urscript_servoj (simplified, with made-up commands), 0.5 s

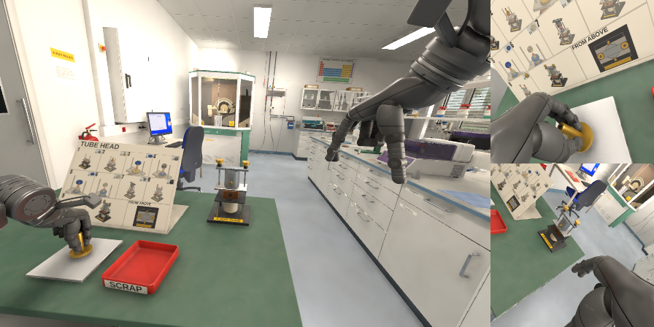R joints 19 131 34 96 -55 86 -154, 382 -330 344, 0 0 -100, 100 0 0, 96, tips 15 -12 123, 23 106 124, 6 106 125, -10 40 66, -21 39 60. L joints 106 31 -85 63 72 -67 31, 719 207 39, 0 0 -100, -100 7 0, 5, tips 15 -38 124, 24 -58 126, 6 -58 125, -10 -40 62, -21 -40 56. Torso joints 170. Base. Head -22 6. Camera 179 -35 417, 89 -37 -28, -37 -93 7
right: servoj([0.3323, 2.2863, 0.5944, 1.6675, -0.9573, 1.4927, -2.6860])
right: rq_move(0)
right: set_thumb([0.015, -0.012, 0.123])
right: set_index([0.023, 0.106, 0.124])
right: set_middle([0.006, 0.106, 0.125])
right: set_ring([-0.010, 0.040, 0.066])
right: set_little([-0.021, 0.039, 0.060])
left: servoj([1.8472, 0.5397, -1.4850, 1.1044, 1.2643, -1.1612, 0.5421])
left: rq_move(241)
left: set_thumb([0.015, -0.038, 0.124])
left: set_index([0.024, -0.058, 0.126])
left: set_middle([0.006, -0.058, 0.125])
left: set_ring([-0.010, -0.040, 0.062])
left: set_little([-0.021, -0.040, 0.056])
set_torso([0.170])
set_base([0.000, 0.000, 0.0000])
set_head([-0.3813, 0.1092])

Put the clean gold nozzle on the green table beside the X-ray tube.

right: servoj([0.3307, 2.2843, 0.5925, 1.6721, -0.9592, 1.4895, -2.6842])
right: set_ring([-0.010, 0.041, 0.066])
left: servoj([1.9995, 0.5148, -1.4609, 1.1475, 1.3253, -1.3239, 0.5812])
left: rq_move(255)
left: set_thumb([0.016, -0.049, 0.121])
left: set_index([0.022, -0.052, 0.123])
left: set_middle([0.006, -0.053, 0.123])
left: set_ring([-0.010, -0.041, 0.057])
left: set_little([-0.021, -0.041, 0.052])
set_torso([0.171])
set_base([0.000, 0.000, 0.0001])
